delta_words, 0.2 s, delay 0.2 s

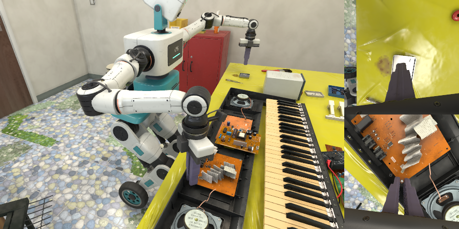R 59 479 447, 0 100 0, 35 0 -94, 10. L 529 424 1485, 0 100 0, 99 0 -11, 0. Base. Camera 516, 0 50 87, 100 0 0

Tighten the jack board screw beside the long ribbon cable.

R right 2 near 2 ccw 48 open 1 L right 0 B500500500
